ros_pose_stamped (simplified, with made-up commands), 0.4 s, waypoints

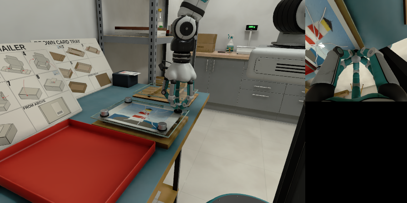R 363 217 73, 0 0 -100, -97 -25 0, 21, tips 0 -19 145, 17 -6 146, 11 14 146, -11 15 146, -18 -6 145. Base. Camera 116 820 315, 48 -81 -34, -86 -51 3
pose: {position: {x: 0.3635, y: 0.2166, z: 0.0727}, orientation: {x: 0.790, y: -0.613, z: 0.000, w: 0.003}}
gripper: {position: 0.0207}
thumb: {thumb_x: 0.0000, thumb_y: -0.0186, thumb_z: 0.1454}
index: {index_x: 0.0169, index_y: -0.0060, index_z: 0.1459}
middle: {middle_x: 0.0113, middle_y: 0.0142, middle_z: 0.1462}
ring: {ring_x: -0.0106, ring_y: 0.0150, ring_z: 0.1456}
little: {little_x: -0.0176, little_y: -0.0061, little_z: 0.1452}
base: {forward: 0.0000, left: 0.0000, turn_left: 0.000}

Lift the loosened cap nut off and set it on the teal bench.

pose: {position: {x: 0.3634, y: 0.2166, z: 0.1048}, orientation: {x: 0.819, y: -0.574, z: 0.000, w: 0.003}}
gripper: {position: 0.0060}
thumb: {thumb_x: 0.0000, thumb_y: -0.0138, thumb_z: 0.1423}
index: {index_x: 0.0069, index_y: -0.0020, index_z: 0.1399}
middle: {middle_x: 0.0033, middle_y: 0.0062, middle_z: 0.1402}
ring: {ring_x: -0.0049, ring_y: 0.0064, ring_z: 0.1401}
little: {little_x: -0.0078, little_y: -0.0017, little_z: 0.1402}
base: {forward: -0.0003, left: 0.0001, turn_left: 0.000}
